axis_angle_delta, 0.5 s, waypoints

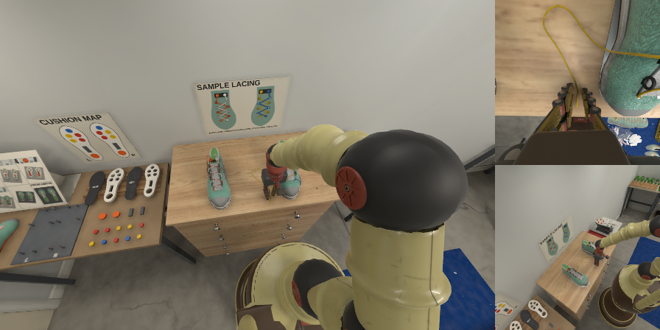R 401 22 970, 0 0 -100, 6 -100 0, 18. Camera 42 188 1728, 57 -9 -82, -16 -99 1

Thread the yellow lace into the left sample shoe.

position: 0.0 0.0 -0.4; rotation: 0.52 -0.86 -0.03 0.1; gripper: 0.9
